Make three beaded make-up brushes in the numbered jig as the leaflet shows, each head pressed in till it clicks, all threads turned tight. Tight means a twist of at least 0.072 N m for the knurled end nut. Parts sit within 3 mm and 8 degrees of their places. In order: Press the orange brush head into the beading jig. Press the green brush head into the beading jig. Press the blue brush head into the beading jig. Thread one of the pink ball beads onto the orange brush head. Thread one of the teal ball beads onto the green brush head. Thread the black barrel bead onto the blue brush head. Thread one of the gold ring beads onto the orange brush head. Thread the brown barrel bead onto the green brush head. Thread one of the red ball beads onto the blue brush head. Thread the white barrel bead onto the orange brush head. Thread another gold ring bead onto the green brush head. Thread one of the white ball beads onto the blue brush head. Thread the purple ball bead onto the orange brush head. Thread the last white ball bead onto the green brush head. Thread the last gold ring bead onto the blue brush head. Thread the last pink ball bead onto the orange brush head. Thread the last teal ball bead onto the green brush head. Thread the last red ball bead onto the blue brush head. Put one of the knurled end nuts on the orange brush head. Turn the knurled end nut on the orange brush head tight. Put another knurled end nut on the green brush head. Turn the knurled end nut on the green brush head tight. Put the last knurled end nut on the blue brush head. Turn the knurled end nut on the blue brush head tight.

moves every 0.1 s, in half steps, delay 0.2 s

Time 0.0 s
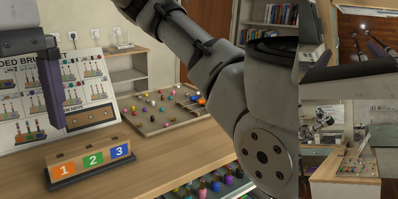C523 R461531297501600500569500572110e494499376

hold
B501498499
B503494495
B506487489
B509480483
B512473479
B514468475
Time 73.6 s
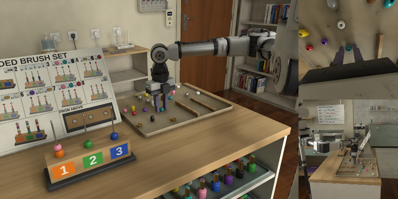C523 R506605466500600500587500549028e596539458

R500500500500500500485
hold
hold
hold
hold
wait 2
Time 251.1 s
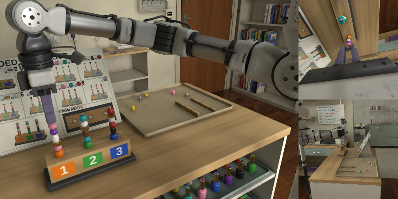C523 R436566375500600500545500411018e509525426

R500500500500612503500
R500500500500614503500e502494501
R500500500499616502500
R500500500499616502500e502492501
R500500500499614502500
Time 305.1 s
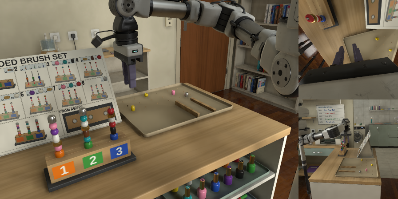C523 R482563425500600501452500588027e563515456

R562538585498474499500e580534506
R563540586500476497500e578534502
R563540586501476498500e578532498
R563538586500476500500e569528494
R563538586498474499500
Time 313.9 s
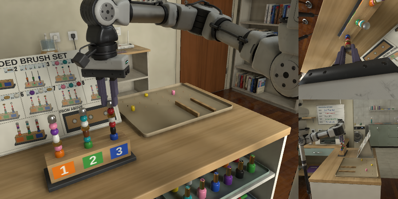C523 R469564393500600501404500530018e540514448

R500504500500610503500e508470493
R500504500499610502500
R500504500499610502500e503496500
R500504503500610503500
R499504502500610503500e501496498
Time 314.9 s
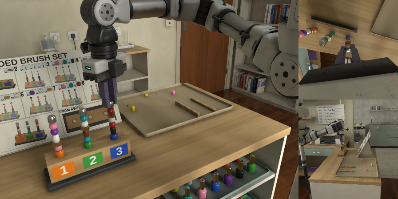C523 R469564393500600500563500578018e542507447

R500502500500608503500e499506502
R500502500500608503500e499506502
R498502499500608503500
R499502502500602503510
R499502502500570503509
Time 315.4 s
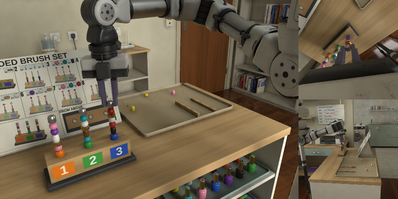C523 R469564393500600499600500491018e542507447

R500502500
R498502499500466500500e497504500
R498502499500414497500
R500500500500390497500
R502500501500386497500e491534508
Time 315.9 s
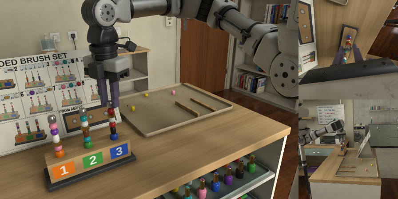C523 R469565393500600499588500452027e543505446

R500500500500386497500
R500500500500384497500e492526504
R500500500500384497500
R500500500500386497500
R500500500500386497500e490528503
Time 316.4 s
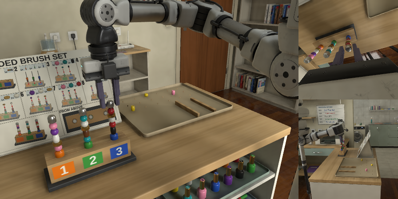C523 R469565393500600500587500550027e540513448

R500500500500386497500
R500500500500386497500e498500499
R500500500500386497500e504484498
R499500502500386497500
R500500500500386497500e497508500
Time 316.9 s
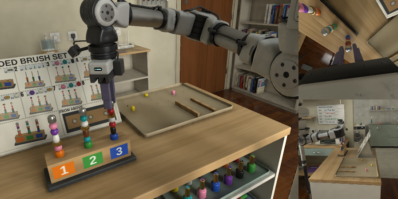C523 R469565393501600500501500600027e539519449

R500502500500386497500e503490500
R500500500500386497500e503490500
R500500500500386497500
R500500500500386497500e500502500
R500500500500384497500e506486499
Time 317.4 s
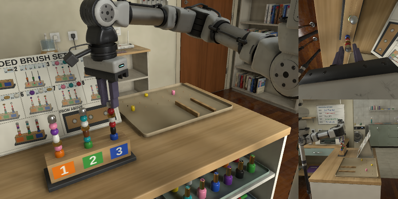C523 R469565393500600501415500552027e539518449

R500498500500384497500
R500500500498386499500e498520503
R499502502498386499500e502502501
R500500500500386497500e506484499
R501498498500386497500
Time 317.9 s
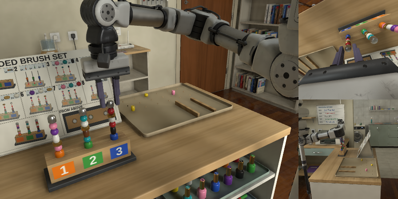C523 R469565393500600500412500453027e539520449

R500500500500386497500e496518502
R499502502500386497500
R500500500500386497500e496520502
R501500498500392497484
R500500500498426499500
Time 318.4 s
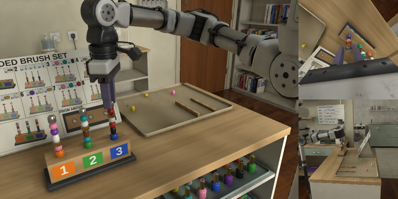C523 R469565393500600500485500401027e538522449

R500500500500464500500
R500500500500488500500
hold
hold
hold
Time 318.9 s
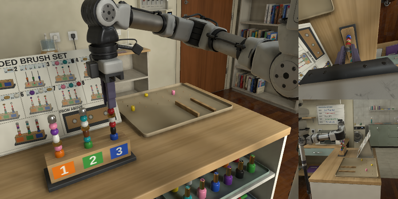C523 R469565393500600500550500413018e537526449

hold
R500500500500546500500e507476500
R500500500500592503500e517440497
R499500502500612503500e520438497
R500500500500614503500
R500500500500614503500e506470495
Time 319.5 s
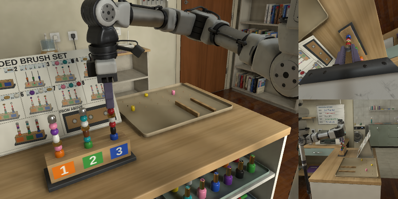C523 R469565393500600500520500402018e539520449

R500500500500614503500
R500500500500614503500
R500500500500614503500
R500500500500614503500
R500500500500614503500e504472491
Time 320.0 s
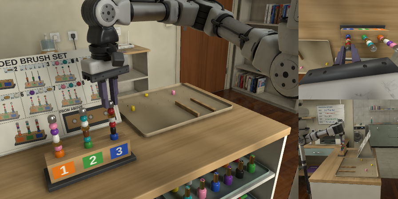C523 R469565393499600500426500432018e541512448

R500500500500614503500
R500500500500614503500
R497500500500614503500e496508502
R497500500500614503500
R498500499500614503500e498498499
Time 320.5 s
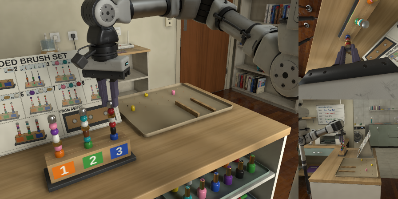C523 R469565393500600500408500539018e542505446

R500500500500614503500e499506502
R500500500500614503500
R500500500500614503500e500502500
R500500500502614501500e500500500
R500500500500614503500
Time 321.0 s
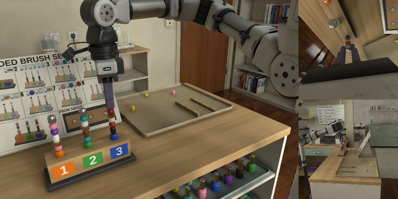C523 R469565393501600500486500599018e542507447

R500500500500614503500e500504503
R500500500500614503500
R500500500500612503500e501496498
R500500500500614503500e500504500
R500500500500614503500
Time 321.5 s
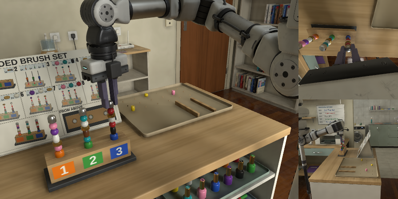C523 R469565393501600499578500563018e542507447

R498500499500614503500e500500500
R500500500500614503500e500500500
R500500500500608503510
R500500500500574503509
R500500500502528501500
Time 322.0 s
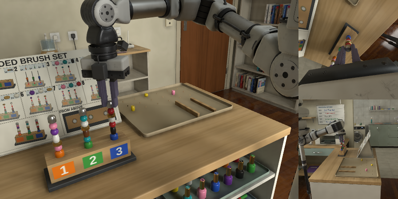C523 R469565393500600499594499466018e542507447

R499500502500466500500
R499500502498416499500
R500500500500390497500e491534508
R500500500501386498500
R498500499500386497500e491528506
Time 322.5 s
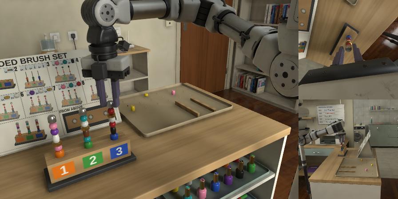C523 R469565393500600499598500481027e542508447

R500502500500386497500
R500500500500384497500
R500500500500384497500e493524502
R500500500500386497500
R500500500500386497500e496510499
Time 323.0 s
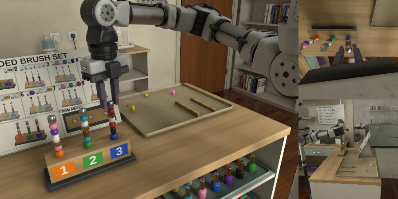C523 R469565393500600499573500568027e539517449

R500500500500386497500e501490498
R500500500500386497500
R502500501500386497500e499510502
R500502500500386497500e500500500
R500500500501386498500e504484498
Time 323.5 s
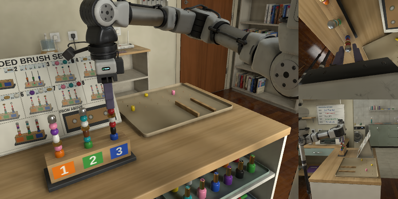C523 R469565393501600500468500595027e539519449

R500498500501386498500
R500500500500386497500e496516502
R500500500498386496500e503492500
R500500500500386497500e504490501
R500500500500386497500e499508502
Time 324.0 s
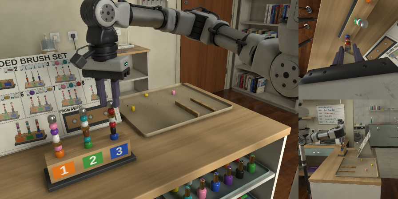C523 R469565393500600500402500521027e538520449

R498500499500384497500e499510502
R500502500500384497500e506488499
R500500500500386497500e504492501
R500498500500386497500
R500500500498386499500e498520503
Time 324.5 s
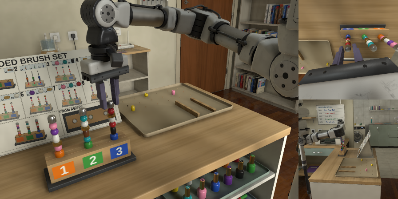C523 R469565393500600501432500426027e539519449

R500502500498386499500e504494501
R500500500500386497500e503490500
R500498500500392497484
R500500500500426497500
R500500500500464500500e500502500
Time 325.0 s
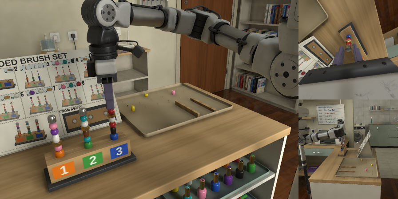C523 R469565393500600500528500404027e539519449

R500500500500488500500
hold
hold
hold
R500500500500500500504
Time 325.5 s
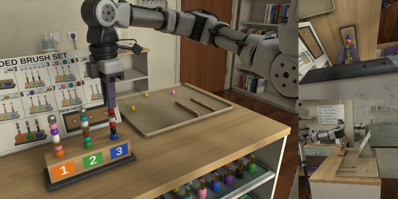C523 R469565393500600499552500415018e539521449

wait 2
R500500500502546501500
R500500500500592503500e504482498
R500500500500612503500
R500500500500614503500e508468496
R500500500500616503500
R500500500500616503500e506470495
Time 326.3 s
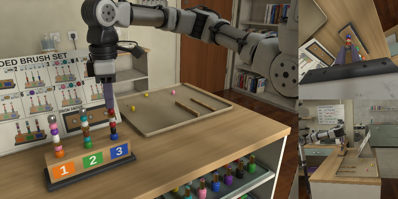C523 R469565393499600500502500400018e539518449

R500500500500614503500
R500500500500614503500e508466493
R500500500500614503500
R500500500500614503500e507464490
R500500500500614503500e501490496
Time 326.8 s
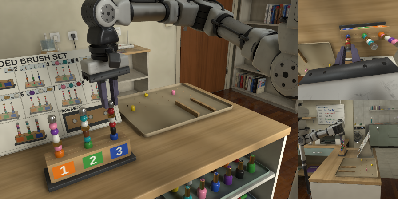C523 R469565393499600500421500439018e541510448

R500500500500616503500
R497500500500616503500e500494497
R497500500500614503500e497504500
R498500499500614503500
R500500500502614504500e499504502
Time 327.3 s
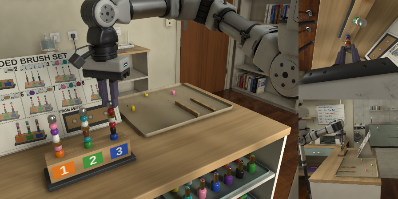C523 R469565393500600500412500547018e542506446

R500500500502614504500e499504502
R500500500500614503500
R499500502500616503500e499506502
R499500502500616503500
R498500499500614503500e500502500
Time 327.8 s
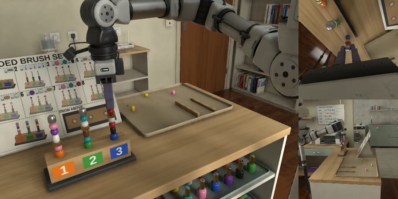C523 R469565393501600500495500600018e542507446

R500500500500614503500e502504501
R500500500500614503500
R500500500500616503500e500504503
R500500500500616503500
R498500499500614503500
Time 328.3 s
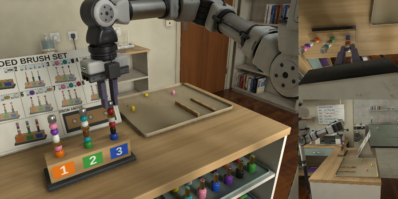C523 R469565393501600500578500563018e542507447

R500500500502614504500
R500500500502608504510e503496500
R500500500500574503509
hold
R500500500500466500500
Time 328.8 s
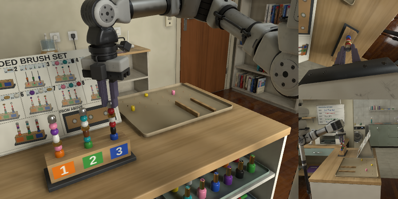C523 R469565393500600500590500456018e543505446

R500500500500414497500
R500500500500390497500
R500500500500386497500e492534507
R500500500500386497500
R500500500500386497500e492528504
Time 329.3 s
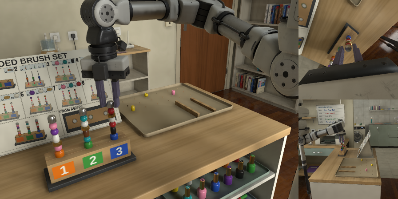C523 R469565393500600499600500491027e541511448

R500500500500386497500
R500500500500386497500e493522502
R500500500500386497500
R500500500500386497500e498500499
R500502500500386497500e501488498
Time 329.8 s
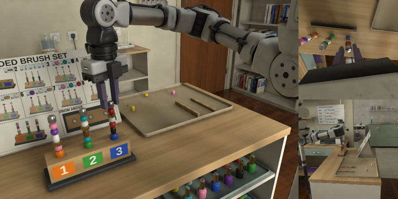C523 R469565393501600500559500581027e539518449

R500500500500386497500
R500500500500384497500e496516502
R499500502500384497500e503492500
R500500500500386497500e504484498
R500500500500386497500
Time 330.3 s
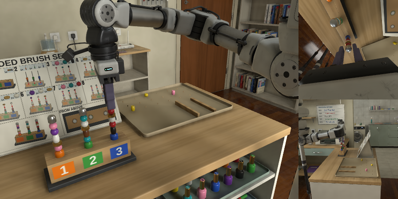C523 R469565393501600500470500595027e538520449

R500500500500386497500e497512500
R499500502500386497500e503490500
R500500500500386497500e504492501
R501500498500386497500
R500502500500386497500e499512502
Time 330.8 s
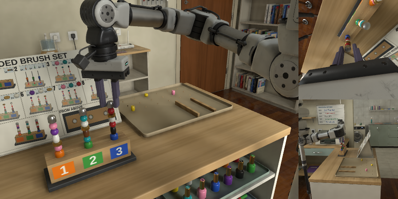C523 R469565393500600501403500522027e539519449

R500500500498386499500e506486499
R500498500500386497500e504490501
R500498500500386497500
R498502499500384497500e499506502
R500502500500384497500e504490501
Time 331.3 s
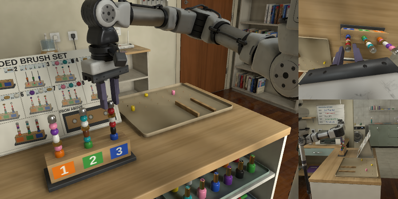C523 R469565393499600500431500428027e539519449

R500498500500386497500e504494501
R500500500500394497484
R500500500498426499500
R500500500498462499500
hold
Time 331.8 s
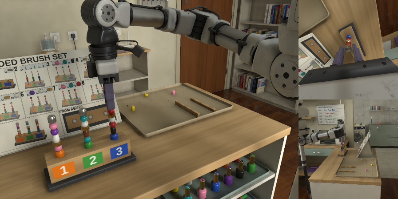C523 R469565393500600500536500407027e539521449

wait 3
R500500500500500500504
hold
hold
R500500500502546501500e503486500
R500500500500592503500e508472499
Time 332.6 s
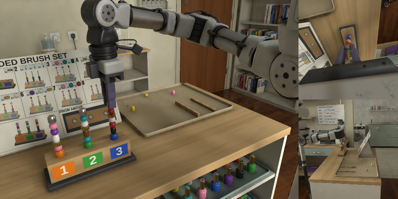C523 R469565393500600499551500414018e538522449

R500500500500612503500
R500500500500614503500e507474498
R500500500500614503500
R500500500500614503500e506470495
R500500500500614503500
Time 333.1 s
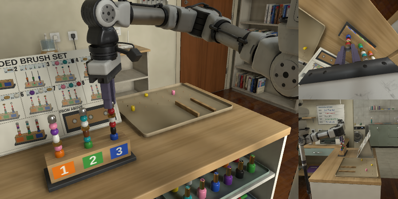C523 R469565393499600500470500405018e540517449

R500500500500616503500e508466493
R500500500500616503500
R500500500500614503500e507464490
R500500500500614503500e504484495
R500500500500614503500e498500499
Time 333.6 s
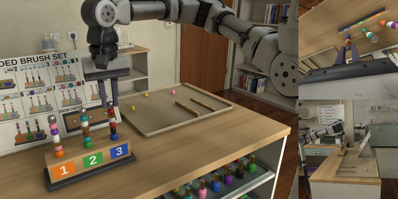C523 R469565393500600501405500467018e541509447

R497500500500614503500
R497500500500614503500e497504500
R500500500502614504500
R500500500502614504500
R500500500500614503500e499506502
